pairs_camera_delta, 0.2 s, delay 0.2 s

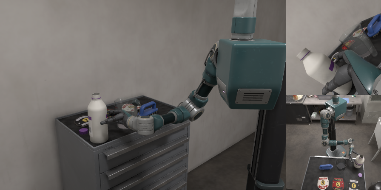R -174 107 1130, -98 13 13, 8 -31 95, 96, tips 15 -12 123, 21 106 124, 4 106 125, -13 107 122, -28 104 102. Camera 557, -1 -95 -30

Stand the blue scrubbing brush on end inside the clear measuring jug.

position x=+44 y=-56 z=-30 rotation rx=+2.7 ry=-2.7 rz=+3.7 thumb thumb_x=+0 thumb_y=+0 thumb_z=+0 index index_x=+0 index_y=+0 index_z=+0 middle middle_x=+0 middle_y=+0 middle_z=+0 ring ring_x=+0 ring_y=+0 ring_z=+0 little little_x=+0 little_y=+0 little_z=+1
